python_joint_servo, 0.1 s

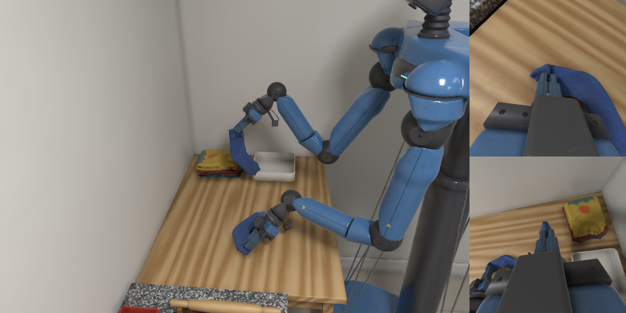R joints 10 23 123 7 -101 -5, 616 -279 304, 71 0 -71, 0 -100 0, 4. L joints -29 1 96 -36 -69 57, 544 95 22, 66 26 -70, 38 -93 1, 6. Torso joints 658. Base. Camera 422 1095 937, 13 -87 -48, -99 -13 -5
right.servo_j([0.167, 0.396, 2.144, 0.122, -1.763, -0.094])
right.gripper.move(0.004)
left.servo_j([-0.514, 0.018, 1.667, -0.636, -1.199, 0.989])
left.gripper.move(0.006)
torso.move(0.658)
base.move(0.000, 0.000, 0.000)

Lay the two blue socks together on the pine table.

right.gripper.move(0.003)
left.servo_j([-0.506, 0.010, 1.673, -0.633, -1.193, 0.984])
left.gripper.move(0.016)
